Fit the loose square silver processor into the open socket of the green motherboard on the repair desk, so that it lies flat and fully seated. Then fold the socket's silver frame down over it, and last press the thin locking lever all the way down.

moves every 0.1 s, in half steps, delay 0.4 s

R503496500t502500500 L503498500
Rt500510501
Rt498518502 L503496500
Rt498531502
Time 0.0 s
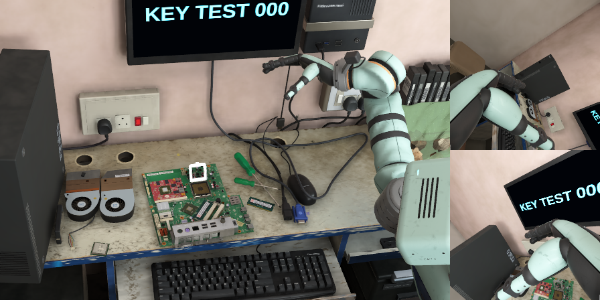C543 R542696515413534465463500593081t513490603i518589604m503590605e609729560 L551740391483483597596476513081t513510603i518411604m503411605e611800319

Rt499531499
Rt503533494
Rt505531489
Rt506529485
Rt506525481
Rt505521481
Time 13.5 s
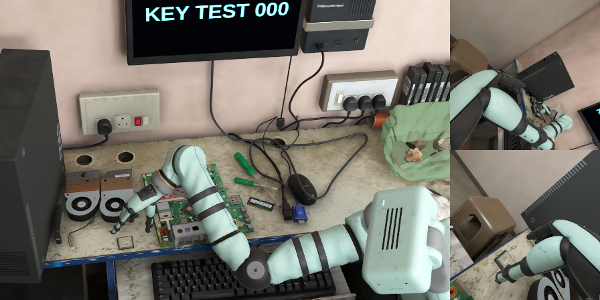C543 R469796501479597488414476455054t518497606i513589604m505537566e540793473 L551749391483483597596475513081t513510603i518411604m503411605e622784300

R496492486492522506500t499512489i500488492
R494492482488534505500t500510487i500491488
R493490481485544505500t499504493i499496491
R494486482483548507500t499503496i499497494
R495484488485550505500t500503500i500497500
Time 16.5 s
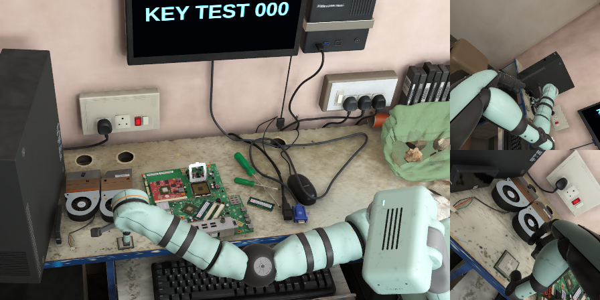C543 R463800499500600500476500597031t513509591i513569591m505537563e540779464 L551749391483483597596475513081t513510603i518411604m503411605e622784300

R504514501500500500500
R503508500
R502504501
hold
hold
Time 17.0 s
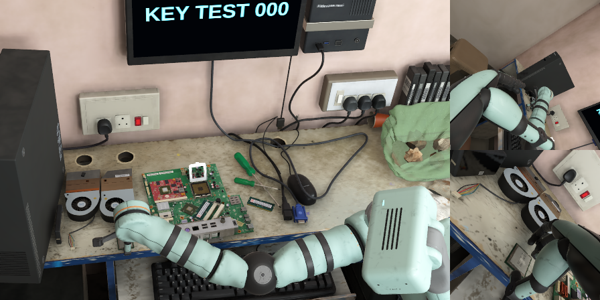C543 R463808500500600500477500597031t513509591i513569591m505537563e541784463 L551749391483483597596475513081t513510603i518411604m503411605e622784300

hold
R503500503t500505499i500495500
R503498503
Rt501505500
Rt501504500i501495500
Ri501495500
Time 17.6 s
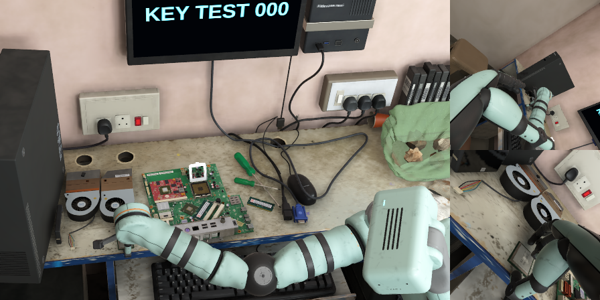C543 R463809500500600500477500597030t513510591i513568591m505537563e541785463 L551749391483483597596475513081t513510603i518411604m503411605e622784300

Ri500495500
Rt500502500i500495500
Rt500499500i500499500m500500499
Rt500501499i501498499m500500497
Ri500498499
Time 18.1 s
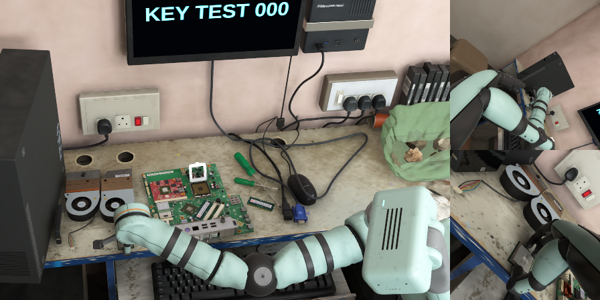C543 R463809500500600500477500597021t514516590i514561591m505537563e541785463 L551749391483483597596475513081t513510603i518411604m503411605e622784300

Rt500504499i500496499m500500497
Rm500500497
hold
Rt500503499m500500497
hold
hold
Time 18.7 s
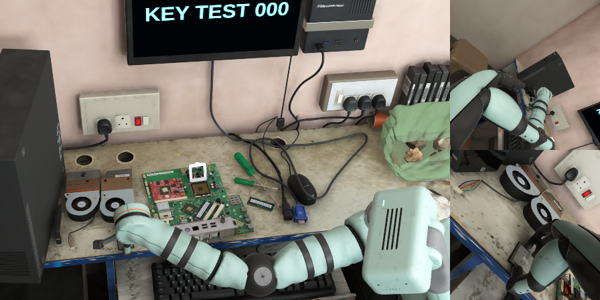C543 R463809500500600500477500597021t514516591i514561591m505537559e541785463 L551749391483483597596475513081t513510603i518411604m503411605e622784300

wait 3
R504496501
R504492501
R503484503
R505476504
R508466507500496500500
R509456508500492500500
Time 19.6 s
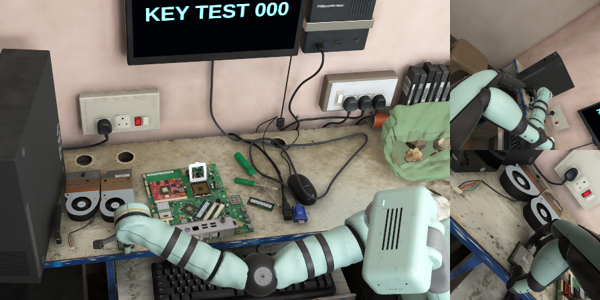C543 R463809500500600500477500597021t514516591i514561592m505537556e541785463 L551749391483483597596475513081t513510603i518411604m503411605e622784300

R512448511500488500500
R518446516500484500500
R521454521500476500500
R524464524500470500500
R526474528500468500500
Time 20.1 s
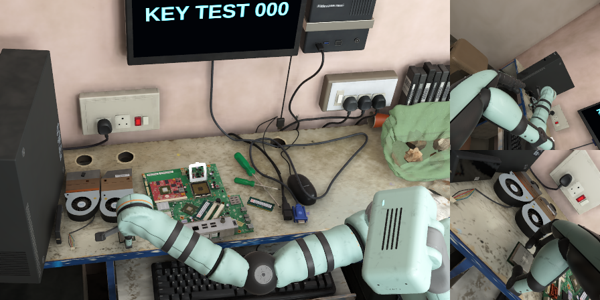C543 R464801501500600500473500596021t514516591i514561592m505537556e540781462 L551749391483483597596475513081t513510603i518411604m503411605e622784300

R528480529500466500500
R531484532498466499500
R534490535498466499500
R535494536501464498500
R537496537501464498500
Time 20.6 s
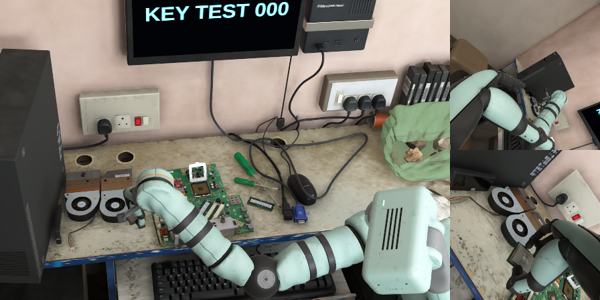C543 R470791507499600500449500586021t514516591i514561592m505537556e542784461 L551749391483483597596475513081t513510603i518411604m503411605e622784300

R538498538500466500500
R538498538498466499500
R538496538500464500500
R538496538500464500500
R537498537500466500500
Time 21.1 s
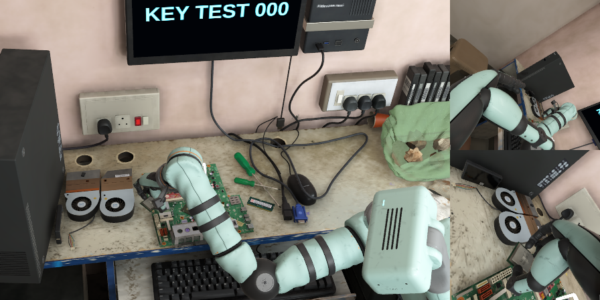C543 R479789516500600500423500564020t514516591i514561592m505537556e542788463 L551749391483483597596475513081t513510603i518411604m503411605e622784300

R537496537498466499500
R538496538498464499500
R538496538500464500500
R538498538500466500500
R537498537498466499500
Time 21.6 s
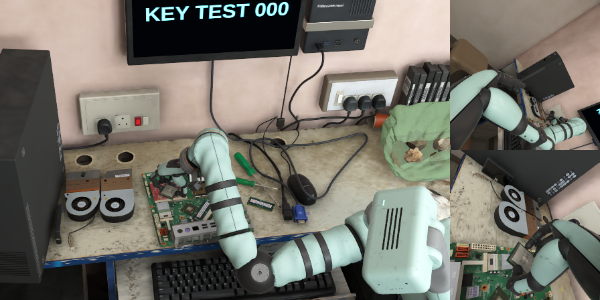C543 R489789526500600500406500535020t514516591i514561592m505537556e539785468 L551749391483483597596475513081t513510603i518411604m503411605e622784300

R538500536500466497500
R536504534501466498500
R533510532500468500500
R528518529498472499500
R521524521498480499500
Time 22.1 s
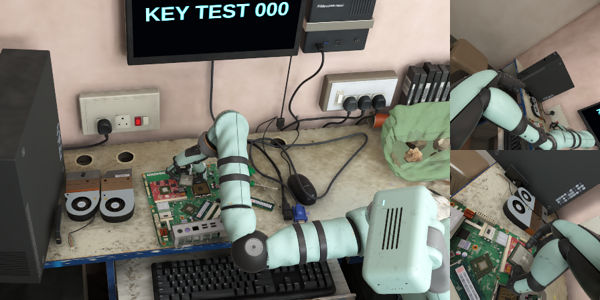C543 R499790536500600500400500501020t514516591i514561592m505537556e536775477 L551749391483483597596475513081t513510603i518411604m503411605e622784300

R515528513500488500500
R508522507500494500500
R503512503
R503504500
R503500500
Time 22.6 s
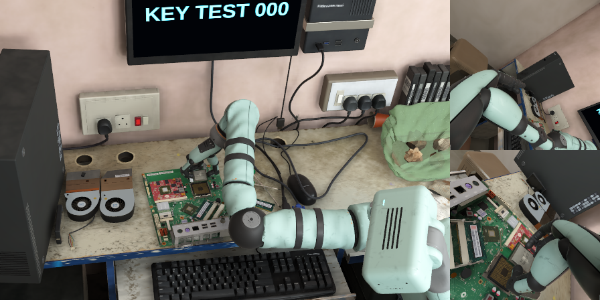C543 R507795543500600500403500476020t514516591i514561592m505537556e535772484 L551749391483483597596475513081t513510603i518411604m503411605e622784300

hold
hold
hold
Rt498502499i501495498
hold
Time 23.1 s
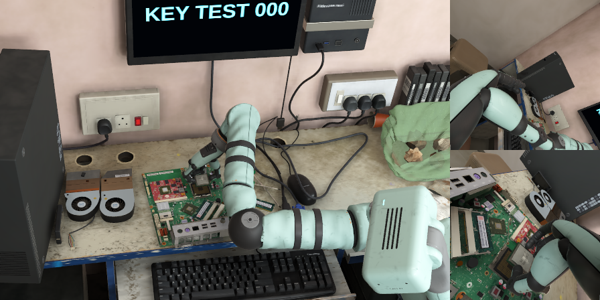C543 R507798544500600500403500475020t514516591i514561592m505537556e535773485 L551749391483483597596475513081t513510603i518411604m503411605e622784300

R501496498
hold
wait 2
R502502501
R502510504
R500518506497500500500
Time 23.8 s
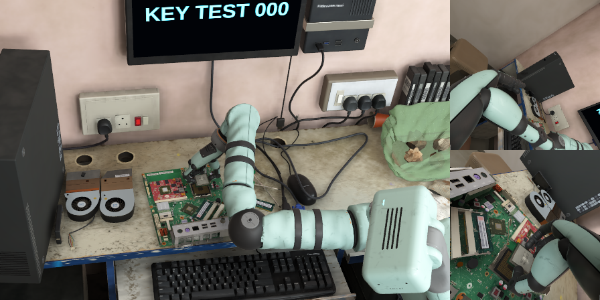C543 R507798544500600500403500475020t512516591i514561592m505537556e535773484 L551749391483483597596475513081t513510603i518411604m503411605e622784300

R499520507
R500518506497502500500
R503516503t501502499
R503510500
R501504498
R502500501
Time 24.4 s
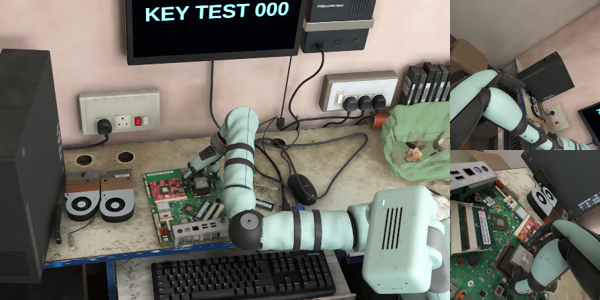C543 R507803545500600498403500475020t512516591i514561592m505537556e535776486 L551749391483483597596475513081t513510603i518411604m503411605e622784300

R502498501
hold
hold
R503498500502498501500
R503500500502496501500
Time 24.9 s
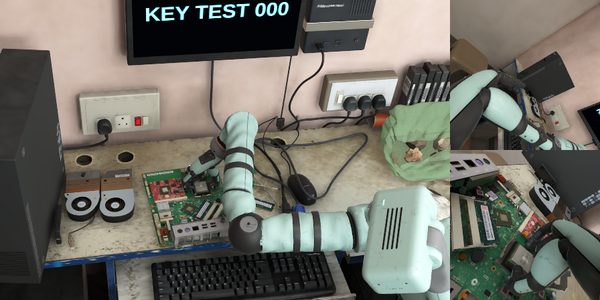C543 R507806545500600497403500475021t514516591i514561592m505537556e535778486 L551749391483483597596475513081t513510603i518411604m503411605e622784300

R503500500501496498500
R503500500
hold
hold
hold
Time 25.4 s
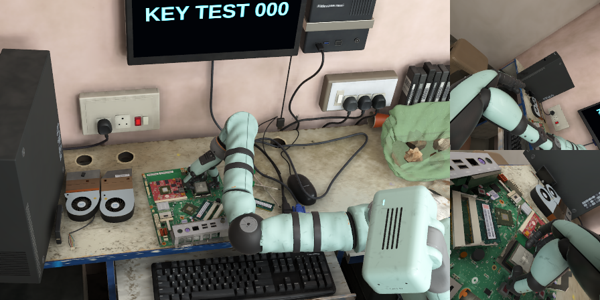C543 R507806545500600498404500473021t514516591i514561592m505537556e535778486 L551749391483483597596475513081t513510603i518411604m503411605e622784300

Rt499501499i500498499
Rt499500500i500499500
Rt500499500i500501500
Rt500498500i500502500
R502494501
R502490501t501500500m500500503
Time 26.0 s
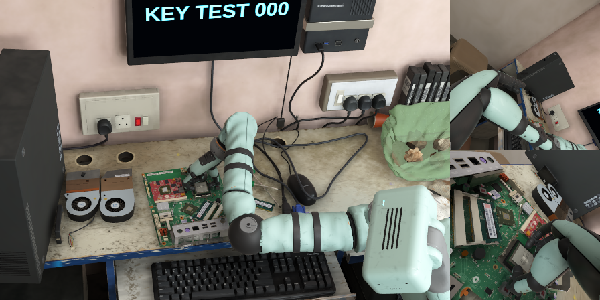C543 R507806545501600499404500473021t513516591i514561592m505537556e535779486 L551749391483483597596475513081t513510603i518411604m503411605e622784300

R503476500m500500505
R503458500t500501500m500500505
R502442501497504503500
R502436501493514508500m500500502
R504442501489520512500
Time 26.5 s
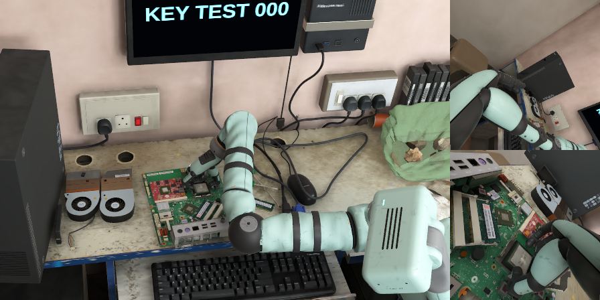C543 R507804545501600498404500473023t514515591i514563592m505537558e535777486 L551749391483483597596475513081t513510603i518411604m503411605e622784300

R504456501488522511500
R502474501491516508500
R502488501496508505500
hold
hold
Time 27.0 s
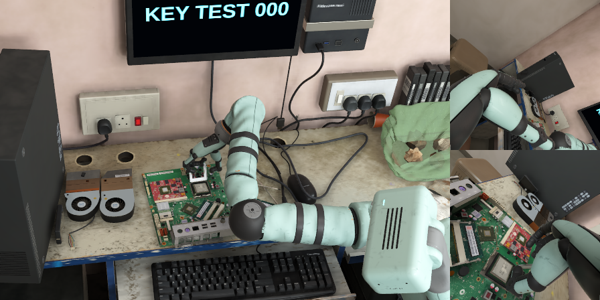C543 R507790545493599492401492486022t513515591i514563592m505537562e535765486 L551749391483483597596475513081t513510603i518411604m503411605e622784300

R503504500503494497500t500503500i500497500
R501514498507488495500t500503499i500498499
R500524500509484492500t500502500i500498500
R500532500512480489500t500501499i500498499
R500536500511482491500t500502499i500497499m500500498
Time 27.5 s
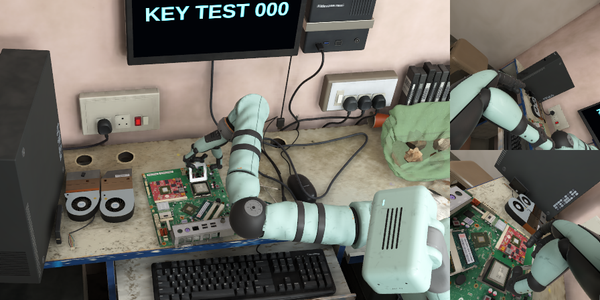C543 R507790545493599492401492487020t513516591i514562592m505537562e535765485 L551749391483483597596475513081t513510603i518411604m503411605e622784300

R501536498507488495500t500499500i500499500m500500501
R503536500t501500501i500501501m500500501
R502534501
R502528501500500500500
R503518500
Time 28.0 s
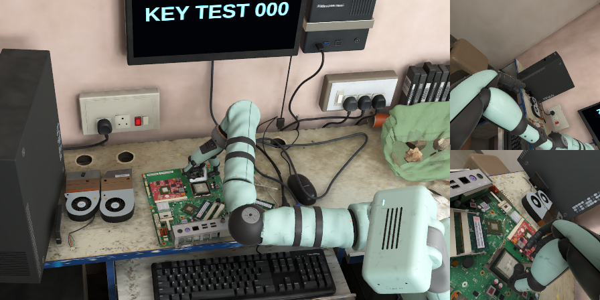C543 R507799545500600499404500473017t513519590i514559591m505537561e535773486 L551749391483483597596475513081t513510603i518411604m503411605e622784300

R503508500
R500504500
hold
R503498500
hold
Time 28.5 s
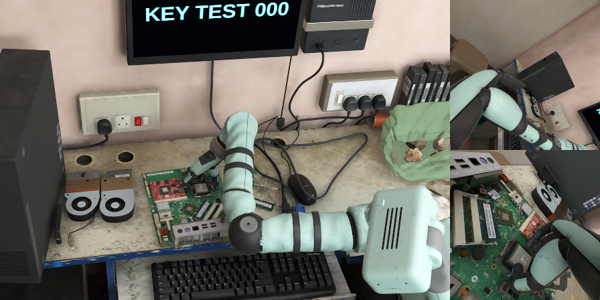C543 R507806545500600500404500473018t514518591i514560592m505537563e535778485 L551749391483483597596475513081t513510603i518411604m503411605e622784300

hold
Rt500503500
Rt500505500
hold
Rt500501499i500498499
Rt500501498i501495498m500500498
Rm500500497
Rt500502499
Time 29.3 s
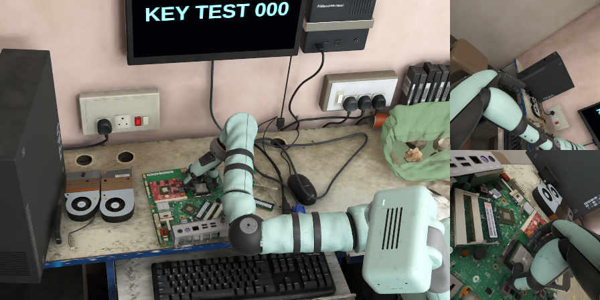C543 R507806545500600500404500473016t514521591i514562592m505537563e535778485 L551749391483483597596475513081t513510603i518411604m503411605e622784300

Rm500500497
Ri500497499
hold
Rm500500498
hold
R502496501
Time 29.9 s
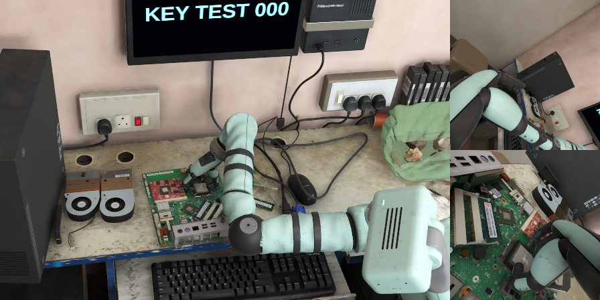C543 R507807545500600500404500473017t514519590i514561591m505537558e535779485 L551749391483483597596475513081t513510603i518411604m503411605e622784300

hold
R502498501500502500500
hold
R502498501
hold
R502498501
hold
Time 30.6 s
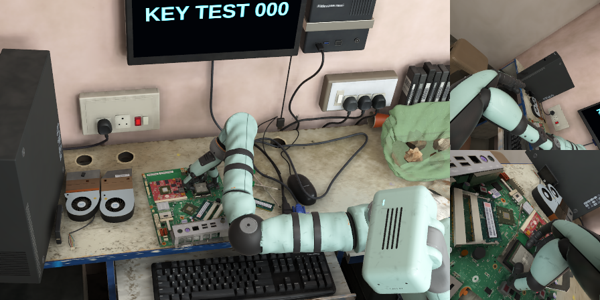C543 R507807545500600500404500474017t514519590i514561591m505537557e535779485 L551749391483483597596475513081t513510603i518411604m503411605e622784300

hold
hold
hold
hold
R503498500
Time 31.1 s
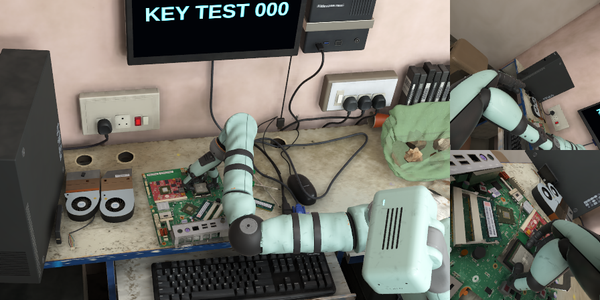C543 R507807545500600500404500474017t514519590i514560591m505537557e535779485 L551749391483483597596475513081t513510603i518411604m503411605e622784300

hold
hold
hold
R501496498
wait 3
Rt500502500i500498500
Rt500500499i500499500
Rt500499500i500501500
Rt500498500i500502500
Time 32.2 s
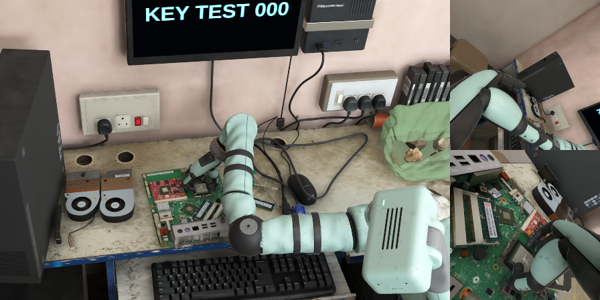C543 R507807545500600500404500474017t514519590i514561591m505537557e535779485 L551749391483483597596475513081t513510603i518411604m503411605e622784300

hold
R503492500t500498500i500501500m500500503
R503482500
R502468501m500500503
R502454501m500500503
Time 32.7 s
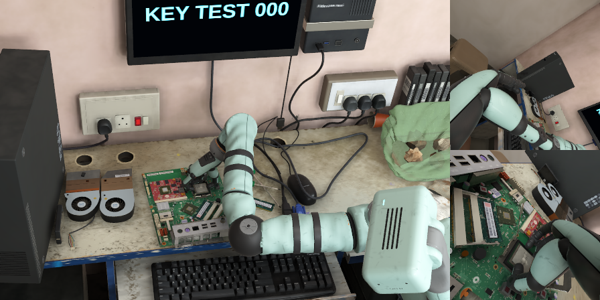C543 R507807545500600500404500474019t514518590i514562591m505537557e535779485 L551749391483483597596475513081t513510603i518411604m503411605e622784300

R503444500499504502500
R503446500493510505500m500500502
R503452503488518511500
R505462504487520512500
R504472501489516509500
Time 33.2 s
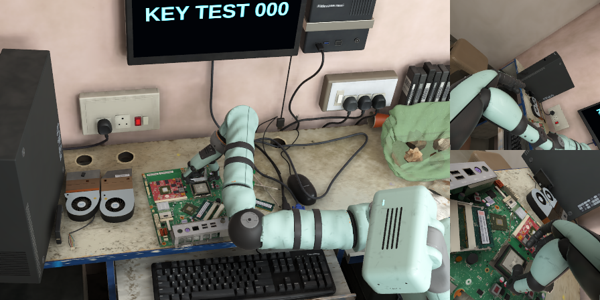C543 R507798545500600499403500475020t514517590i514562591m505536561e535772485 L551749391483483597596475513081t513510603i518411604m503411605e622784300

R503482500495510506500
R502490501
hold
hold
hold
